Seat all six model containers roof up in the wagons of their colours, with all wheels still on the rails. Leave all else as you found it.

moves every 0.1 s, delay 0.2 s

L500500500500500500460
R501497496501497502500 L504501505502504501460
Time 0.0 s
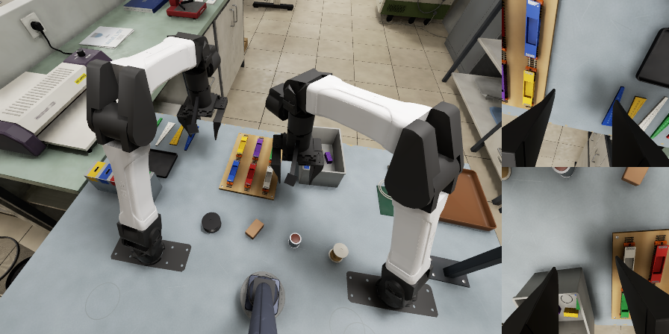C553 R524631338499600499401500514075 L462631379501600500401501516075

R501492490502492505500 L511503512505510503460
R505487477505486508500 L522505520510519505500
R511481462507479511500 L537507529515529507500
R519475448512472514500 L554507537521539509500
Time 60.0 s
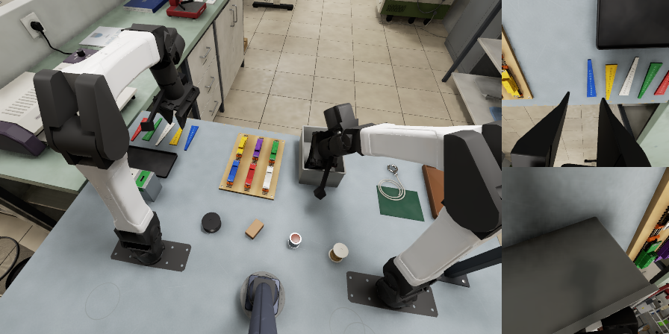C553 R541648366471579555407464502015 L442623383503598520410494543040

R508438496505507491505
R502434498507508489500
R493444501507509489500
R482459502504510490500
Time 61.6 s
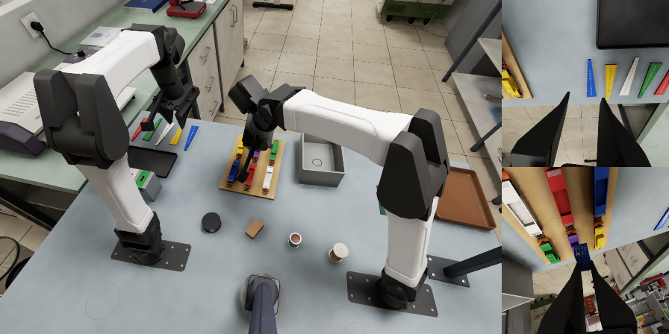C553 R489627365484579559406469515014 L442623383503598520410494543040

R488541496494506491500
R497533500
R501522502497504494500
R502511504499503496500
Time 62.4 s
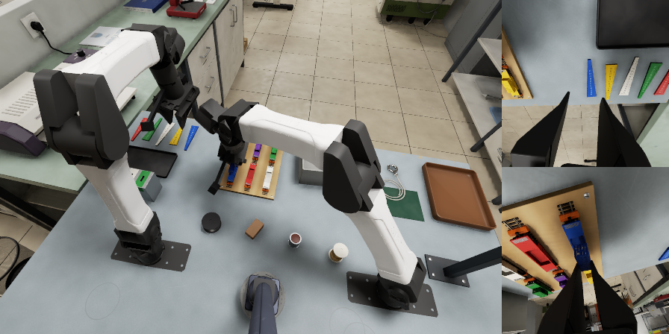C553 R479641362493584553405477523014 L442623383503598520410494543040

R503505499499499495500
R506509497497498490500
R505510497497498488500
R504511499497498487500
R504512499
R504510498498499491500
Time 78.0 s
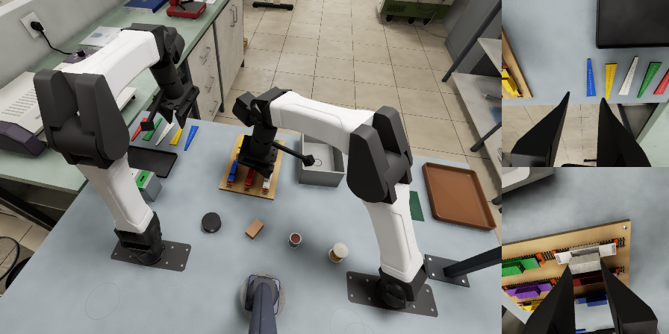C553 R507646355479598506476501403037 L442623383503598521410494543040

R501507500
R500504501499500499500
R499500501500500500500
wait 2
R499500501500500500519
hold
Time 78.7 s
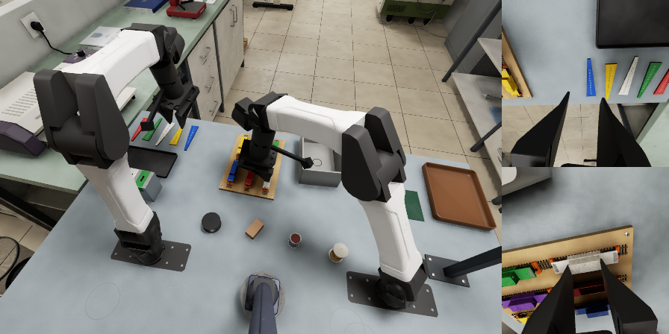C553 R507648355480598504476500403037 L442623383503598521410494543040

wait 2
R500498501
R502486502502500500500
R505471503503500501500
R511457504505499500500
R518444505507499499500
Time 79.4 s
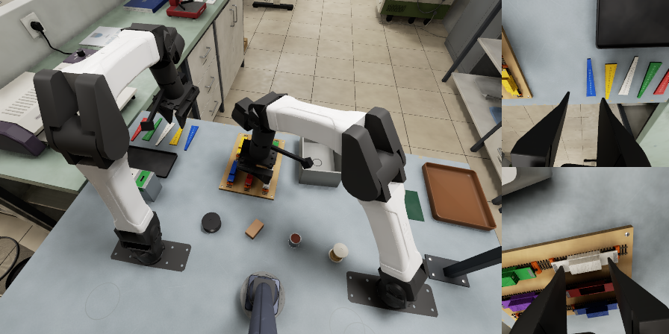C553 R507648355481598504476499403056 L442623383503598521410494543040

R531441505508497497500
R547446506508496493496
R565457506506495488500
R580471507503493484496
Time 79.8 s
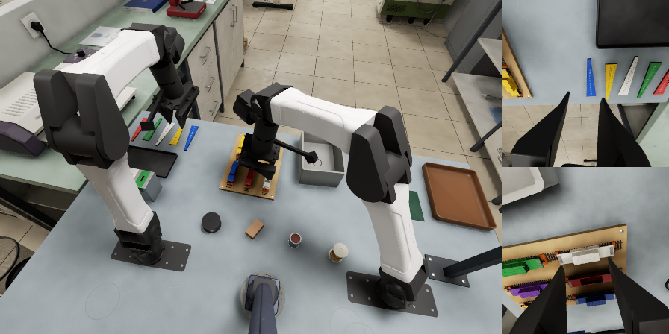C553 R511638355481598508477503403052 L442623383503598521410494543040

R587485504499492482500
R589494500495491481496
R579498498493491484500
R566497496492491487496
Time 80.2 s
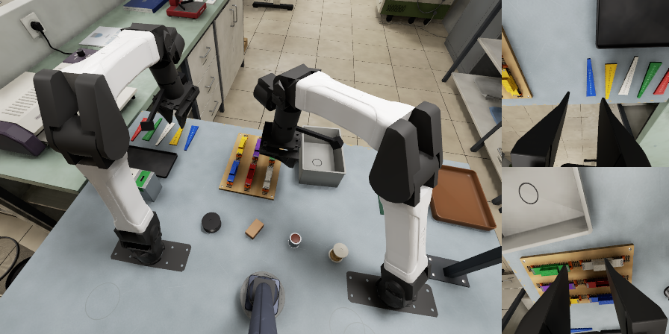C553 R530632358492599509480508402044 L442623383503598521410494543040

R550495496
R537494496495494494496
hold
R515494497498497498496
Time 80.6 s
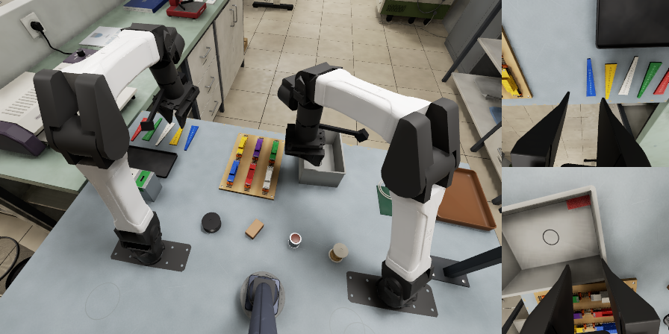C553 R545633358501600502485503401036 L442623383503598521410494543040

R507496498
R503497499500499500496
R501497499
R501497499501500500496
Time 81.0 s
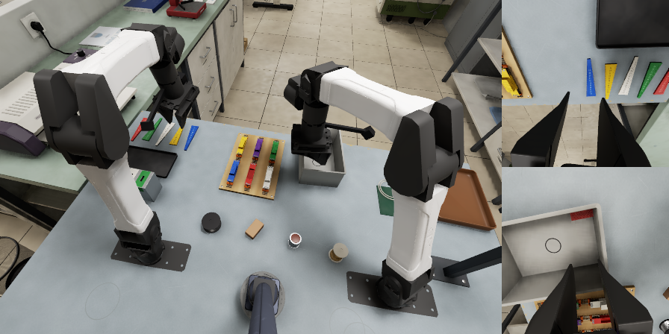C553 R547633358502600501487501401028 L442623383503598521410494543040

hold
R501497499501500500496
L498502500
R502497499500500500496
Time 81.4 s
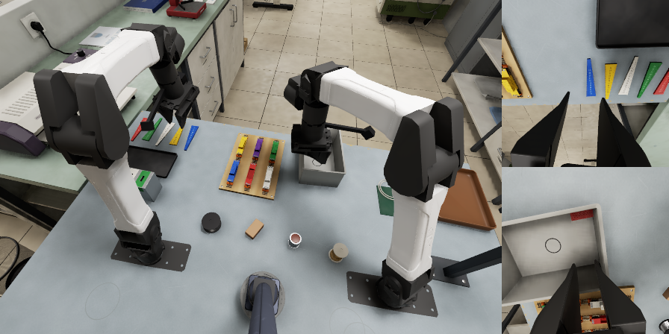C553 R547633358502600501487501401020 L442623383503598521410494543040

hold
R502497499500500500496
hold
R501497499501500500497
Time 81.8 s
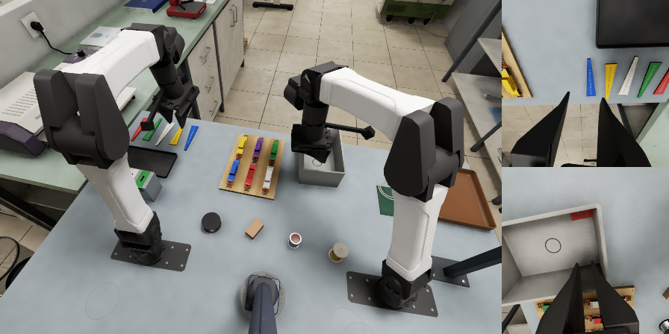C553 R547633358502600501487501401012 L442623383503598521410494543040

hold
R501497499501500500497
hold
R502497499
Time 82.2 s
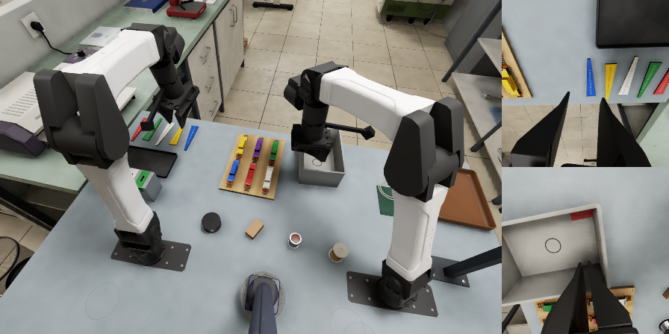C553 R547633358502600501487501401000 L442623383503598521410494543040

R504500501501499502500
R507505504501498506500
R516516505500498509500
R527528505499498512500
R532540504497499512500
R531548501494500511500
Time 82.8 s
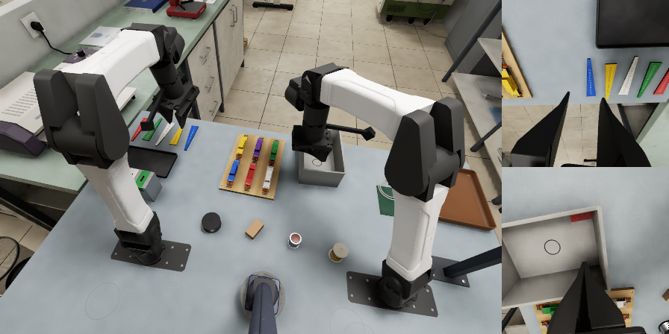C553 R550635358501600499488499401000 L442623383503598521410494543040

R522546499495499508500
R511538498496499506500
R503529498497498504500
R499521498
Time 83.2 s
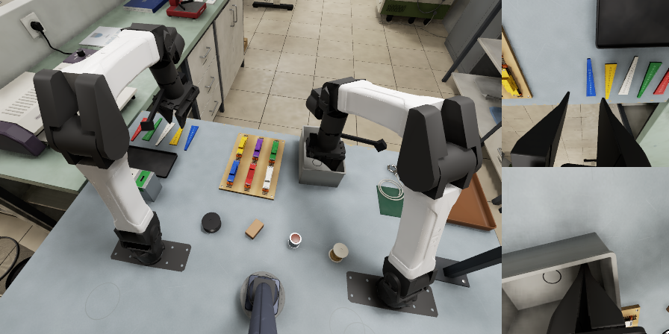C553 R560646357494600493485492401000 L442623383503598521410494543040

R497513499
R498506500499499501500
R498503500
hold
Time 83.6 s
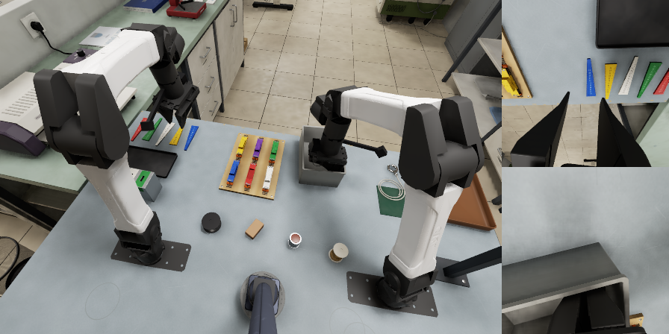C553 R560650357492599492486491401000 L442623383503598521410494543040

hold
R497509499
R496514499
R495515502499499502500
R496514505500499503500
R497513505498500503500
R497510505497500504500
R496508507497499504500
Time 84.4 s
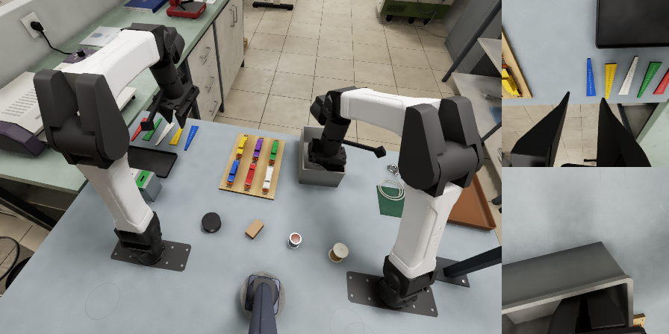C553 R560651358492599493486492401000 L442623383503598521410494543040

R494507512497499506500
R492507517498499507500
R489506523499500508500
R488506527500500509500
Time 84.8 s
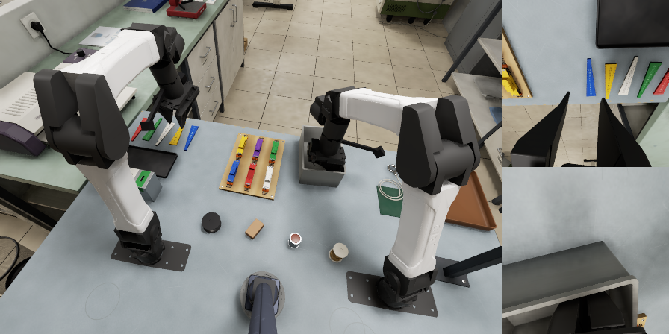C553 R560651359491599491486490401000 L442623383503598521410494543040

R488506528500500509500
R488506528500500509500
R489507527500499509500
R490507524500499509500
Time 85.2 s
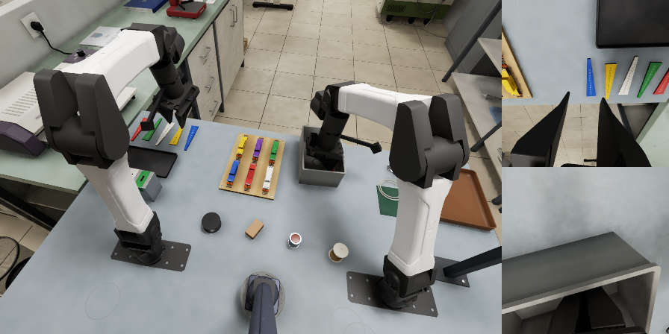C553 R558651364486599492486490402000 L442622383503598521410494543040

R491507521499499508500
R493505517499500507500
R495500515
R497486511502501503500
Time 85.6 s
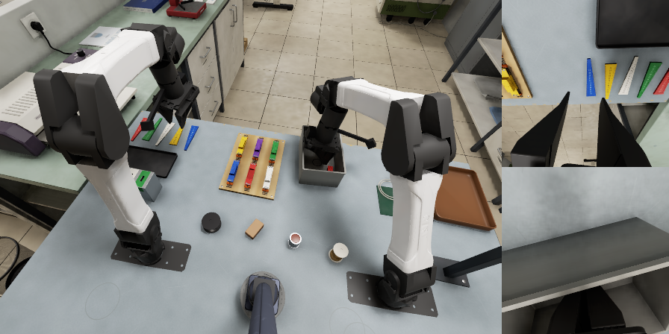C553 R556652371480598493487490401000 L442622383503598521410494543040

R500471505504501499500
R500458497507502494500
R500447492511503489500
R496437492517503485500
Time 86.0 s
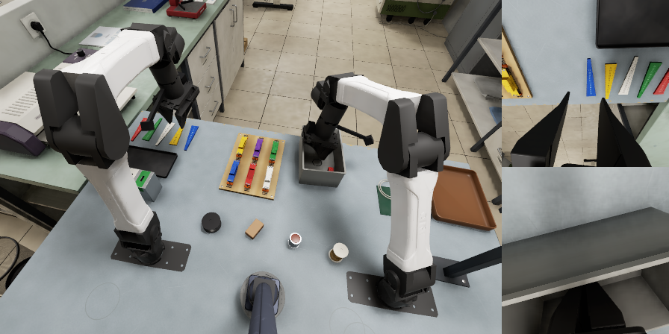C553 R555650374477597495487491401000 L442622383503598521410494543040

R489434494522503483540
R488446492521503485540
R492464491516503487540
R499482492 L498502500
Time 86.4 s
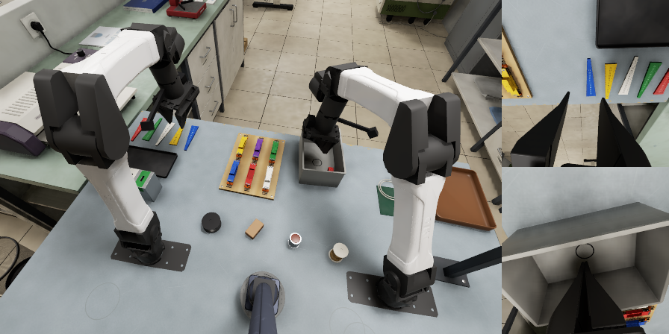C553 R552636373486599508486506401022 L442622383503598521410494543040

R502493496505503494500
R503497500
R502499502502501499500
hold
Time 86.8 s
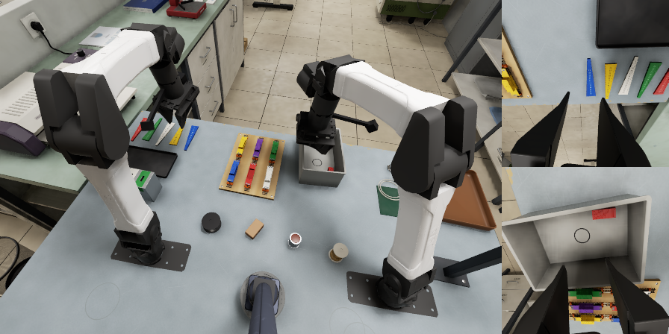C553 R550631371494599516486515402051 L442622383503598521410494543040

hold
R503496499504514500496
R504494497508528502500
R507494494511545503496
R509493491514558505500
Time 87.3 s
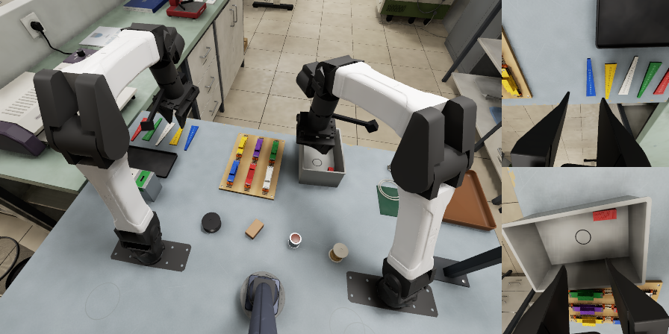C553 R550631371495599516484515402047 L442622383503598521410494543040

R509492489516567506496
R508491489518571507500
R507494490518573508496
R506498490518574508500
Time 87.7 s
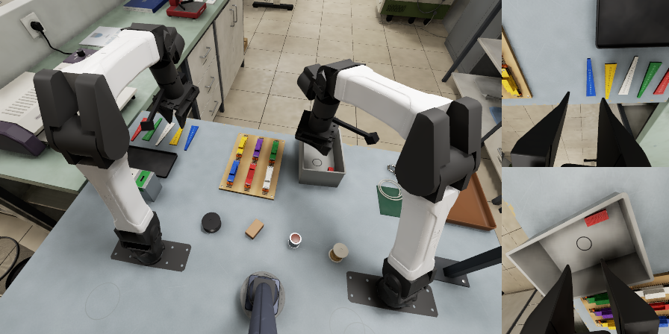C553 R552631368501597524447520418039 L442622383503598521410494543040

R507503492519574509496
R508509494519572508500
R510523495517567506496
R512535496515558503500
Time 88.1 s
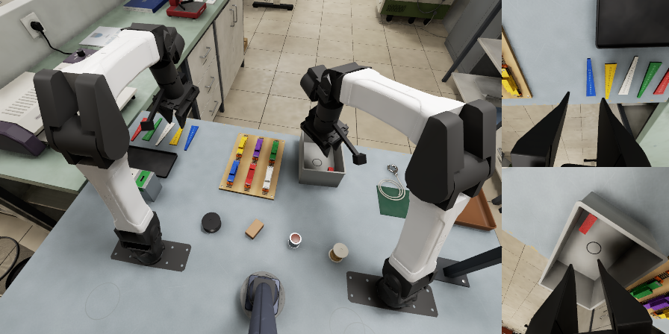C553 R554632364512594531410524463031 L442622383503598521410494543040

R512540498511545501500
R512540499508532499500
R511535502
R510532505505513498500
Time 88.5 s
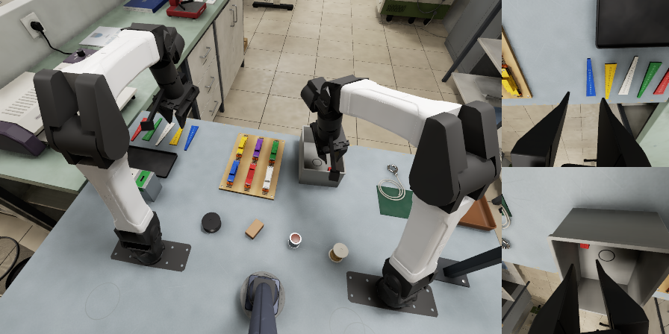C553 R556640361524592530403523509027 L442622383503598521410494543040

R508531505503508498497
R507530504
R505528503
R503525502500502499500
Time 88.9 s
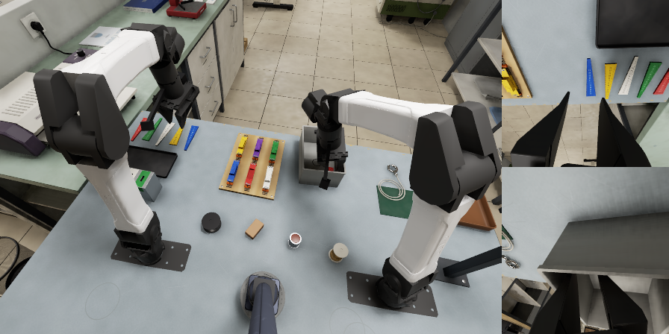C553 R558647361528591529405523522024 L442622383503598521410494543040

R503520501
R503514501
R502508501
R500503501500501500500
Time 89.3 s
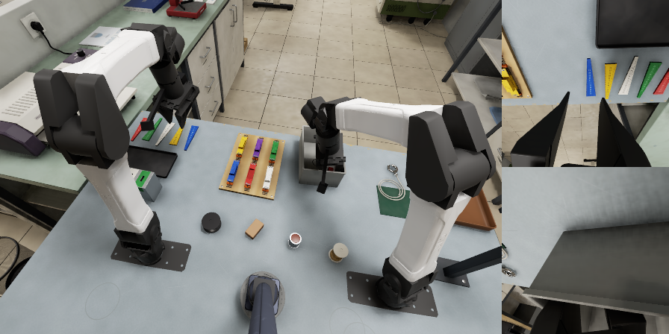C553 R558651361529591529405523523024 L442622383503598521410494543040

R500502501
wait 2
R503503501502501498500
R504504502503501497500
R503502502503501498500
R502501502502500499500
R501499501
hold
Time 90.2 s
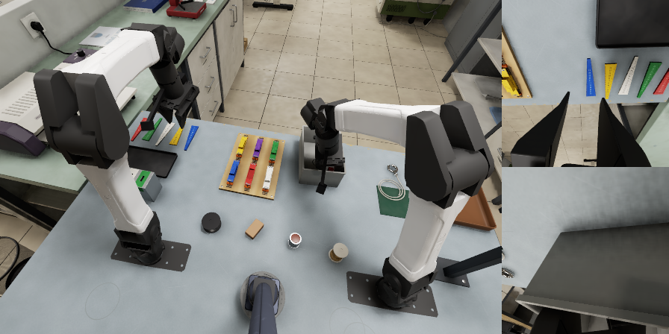C553 R558652361529591531405523523024 L442622383503598521410494543040

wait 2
R500498502501500500496
hold
R500498502501500500496
hold
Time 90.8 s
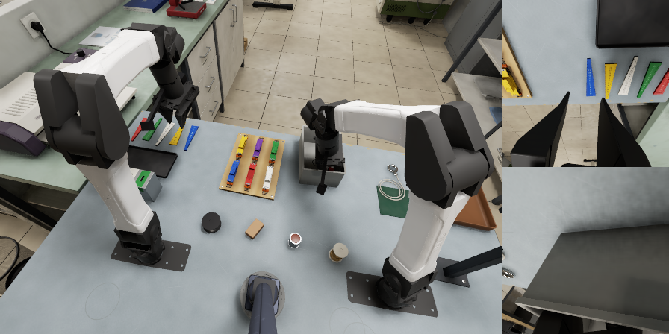C553 R558652361529591531405523523020 L442622383503598521410494543040

R499498502501500500496
hold
R499498502501500500496
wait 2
R499488501
R498476500503501500500
R495462499505501501505
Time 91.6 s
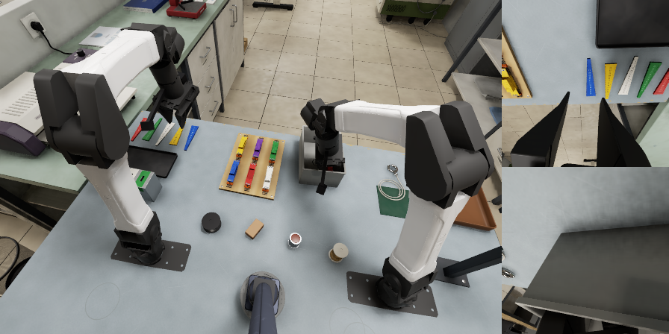C553 R558652361529591531405523522015 L442622383503598521410494543040

R491451498507501501500
R479445499509500502500
R465445502511500503500
R450448504512500504500
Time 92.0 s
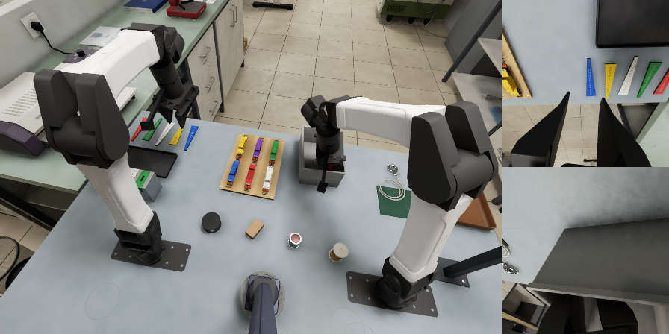C553 R556645361528590532405521523014 L442622383503598521410494543040

R437454505511500506500
R426465502509501509500
R418478500505501511500
R412495496501502513500
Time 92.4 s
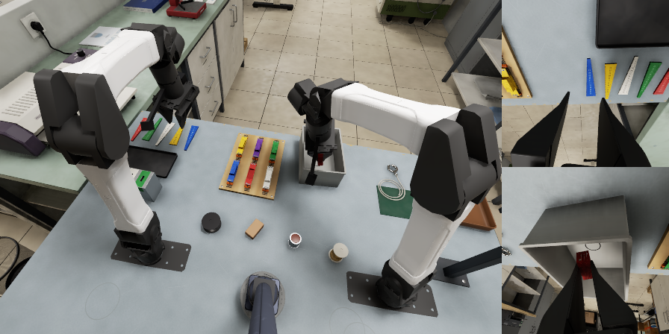C553 R543633362522588542403514522014 L442622383503598521410494543040

R409510490496503514500
R408517486493504516500
R409518484491504517500
R418520484490504516500
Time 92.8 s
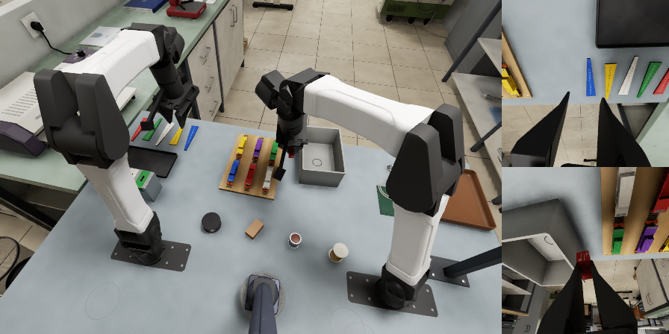C553 R520629363512587547402502521014 L442622383503598521410494543040

R431523484489504513500
R449530485489503508500
R466536487489503503500
R481535491490502499500
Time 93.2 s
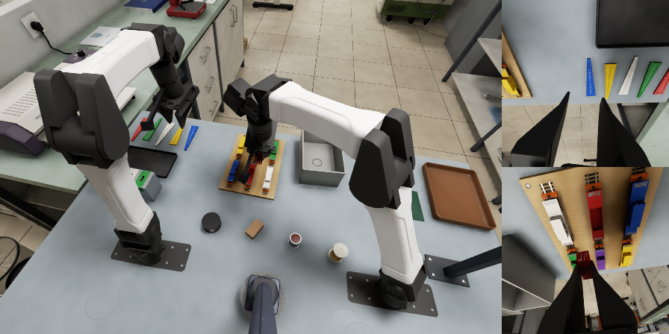C553 R496634360499591542403489522014 L442622383503598521410494543040

R490530494491502497500
R494520497
R496511498
R498504499498500500500
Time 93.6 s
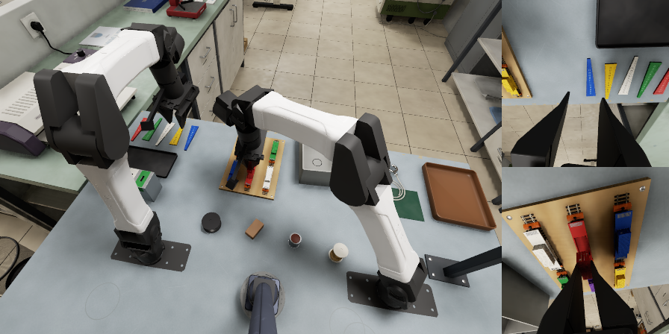C553 R492642358501594535403492524014 L442622383503598521410494543040

R500500499500500500500
R501500499
hold
R500500499
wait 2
R497495501501501505500
R495492503502501508500
R496492503502502510500
R497490501502502511500
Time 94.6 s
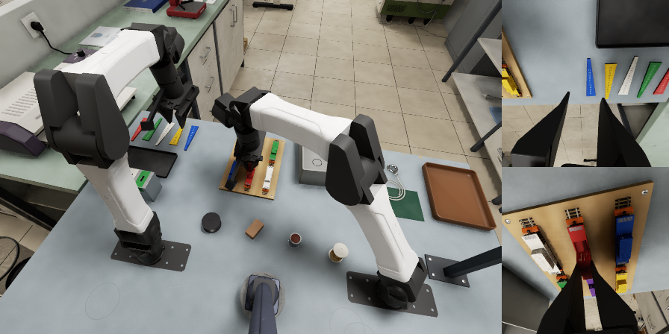C553 R492643358501594534403492525014 L442622383503598521410494543040

R497487502503502510500
R498486503503502508500
R498489503503501505500
R498494501502500503500
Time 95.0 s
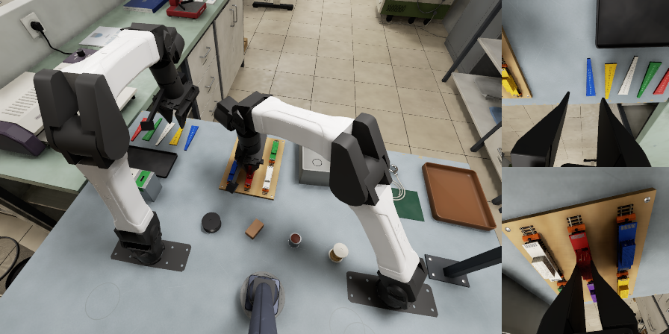C553 R493644358498594534404489525014 L442622383503598521410494543040

R499496500501500502500
hold
hold
hold
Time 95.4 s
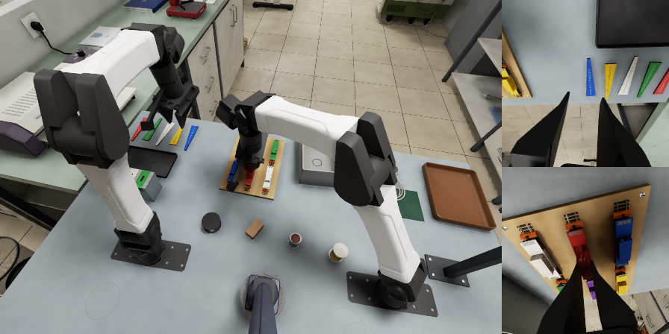C553 R493643358497594535404487525014 L442622383503598521410494543040

R500496496499500501500
R501497493497499500500
R500497496498500500500
R500497499500500500500
R500497501
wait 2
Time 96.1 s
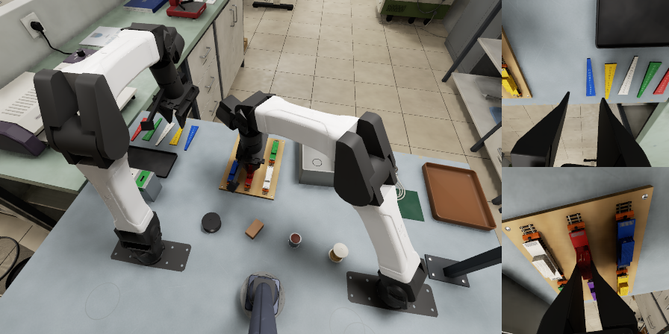C553 R493644357497594534404488525014 L442622383503598521410494543040

R495496502501500503500
R492496502501499504500
R495496501500500503500
R498497501500500501500
R500497501
hold
hold
R499497501500502501500
R498498501500503501500
R499498501500502501500
R499498501500501501500
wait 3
R501507500499500499500
R502515500497500497500
R502519500497500496500
R502521500496500496500
R502521499
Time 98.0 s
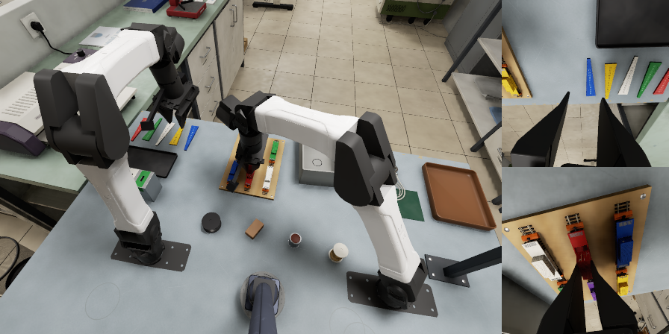C553 R493644357497594534404488526014 L442622383503598521410494543040

R502517500497500496500
R501511500
R501508500
R501504501499500499500
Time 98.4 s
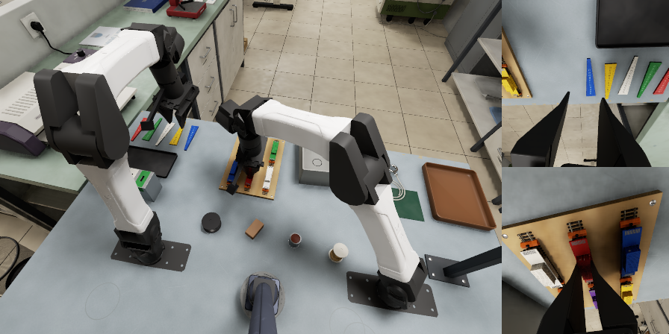C553 R493648357499595532404490526014 L442622383503598521410494543040

R500500502500500500500
R500499502
hold
hold
R500500502500500500519
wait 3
R500492501
R499479501502500502500
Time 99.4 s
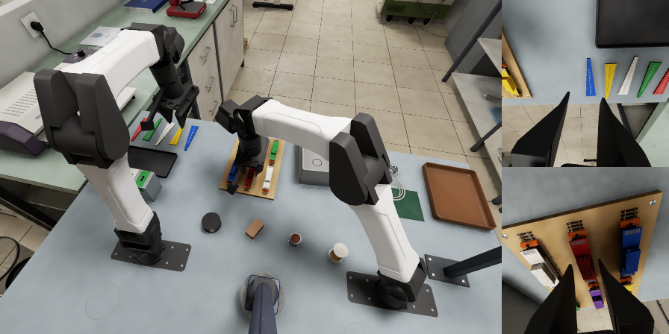C553 R493648357499595532404490526033 L442622383503598521410494543040

R502467497
R508458491
R516449483
R526441474
R535441466502500502517
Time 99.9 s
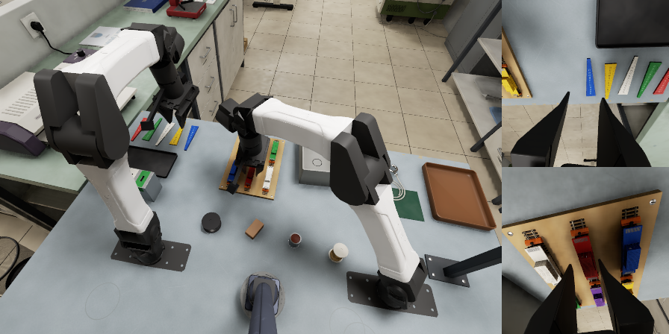C553 R494644356499595532404490526033 L442622383503598521410494543040

R543450457499500500500
R545463456497500498500
R543475459496500496500
R537484465
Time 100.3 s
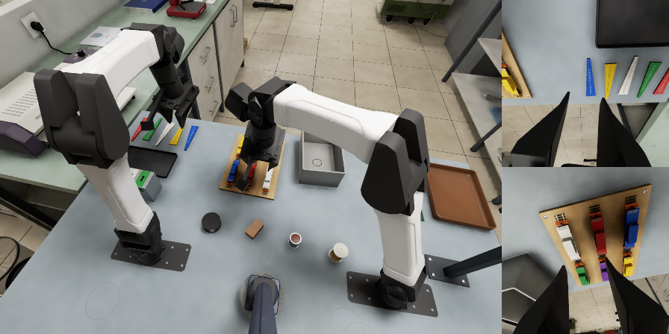C553 R500629350496594535404486525050 L442622384503598521410494543040

R529489472
R521493480
hold
hold
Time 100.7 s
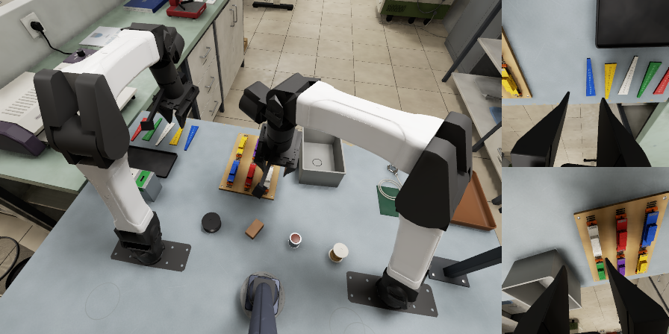C553 R510624341499595532404490526050 L442622384503598521410494543040

hold
hold
hold
hold
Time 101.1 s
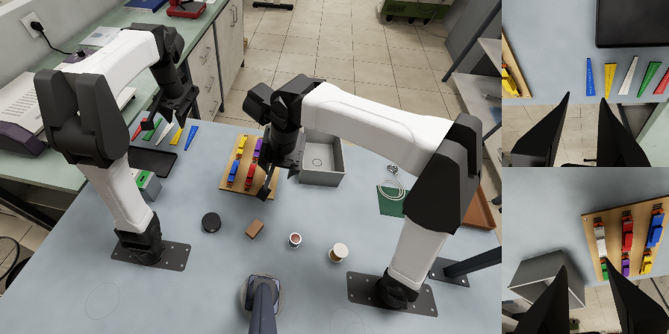C553 R511624340499595532404490526050 L442622384503598521410494543040

hold
hold
hold
hold
